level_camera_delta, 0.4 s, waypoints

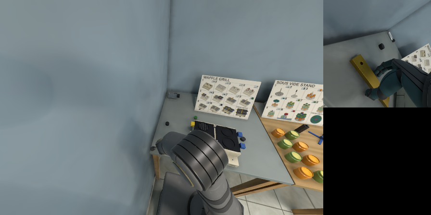R 57 680 329, 20 98 -4, 21 -1 98, 44, tips 12 11 104, 20 67 105, 5 68 105. Base. Camera 694, 0 71 70, 100 0 0

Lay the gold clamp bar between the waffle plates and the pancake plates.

R500500500500501500487t500508500i500494500m500493500 B500500500
